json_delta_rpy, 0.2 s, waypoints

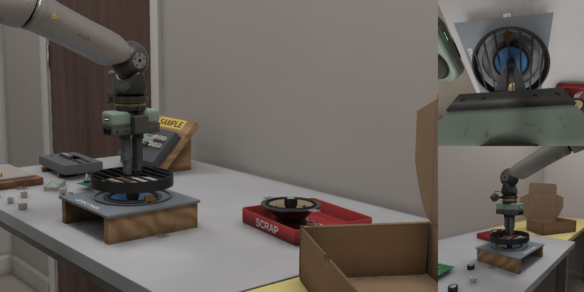R 435 28 120, 0 0 -100, 100 0 0, 12. Camera -320 -1270 408, 60 79 -16, 80 -60 0

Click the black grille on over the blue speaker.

{"arm": {"position": {"x": -0.2, "y": 0.0, "z": -10.8}, "grip": 0.00}}
